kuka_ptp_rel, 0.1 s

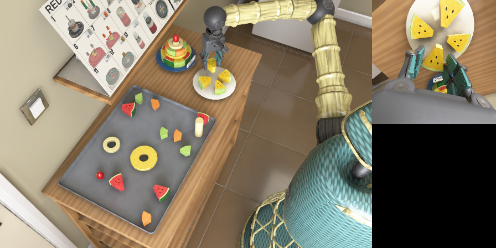R joints 151 70 48 111 -67 -99 93, 594 -455 950, -1 0 -100, 84 54 -1, 51. Torso joints 380. Camera 481 570 2036, 11 -53 -84, -97 -22 1

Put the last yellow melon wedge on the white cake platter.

PTP_REL {A1 -0.15, A2 0.10, A3 -0.15, A4 0.03, A5 -0.20, A6 0.21, A7 -0.35}
GRIP(47.6)
